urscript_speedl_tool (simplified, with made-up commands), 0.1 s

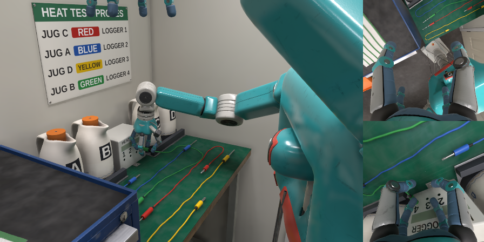R -133 453 955, -8 99 11, -98 -10 20, 44, tips 0 -29 123, 29 0 123, 0 29 123, -29 0 123. L -89 -11 531, 0 100 0, 19 0 98, 126, tips 0 73 123, 73 0 123, 0 -73 123, -73 0 123. Base. Camera 532, 0 34 94, 100 0 0

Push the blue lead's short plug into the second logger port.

right: speedl(in_tool([0.102, -0.002, 0.004, 0.01, -0.09, 0.64]), a=5)
right: rq_move(164)
right: set_thumb([0.000, 0.000, 0.000])
right: set_index([0.000, 0.000, 0.000])
right: set_middle([0.000, 0.000, 0.000])
right: set_ring([0.000, 0.000, 0.000])
left: speedl(in_tool([0.000, 0.000, 0.000, 0.00, 0.00, 0.00]), a=5)
left: rq_move(0)
left: set_thumb([0.000, 0.000, 0.000])
left: set_index([0.000, 0.000, 0.000])
left: set_middle([0.000, 0.000, 0.000])
left: set_ring([0.000, 0.000, 0.000])
set_base([0.000, 0.000, 0.00])
